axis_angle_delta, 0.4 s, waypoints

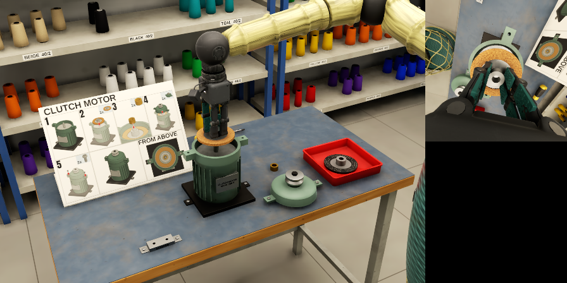R 766 -11 232, 0 0 -100, 94 -34 0, 28. Base. Camera -16 837 882, 59 -63 -52, -74 -67 -3

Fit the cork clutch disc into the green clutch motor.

position: -0.1 -0.1 -0.9; rotation: -0.47 -0.87 -0.12 0.1; gripper: 0.0
base: 0.0 0.0 0.0
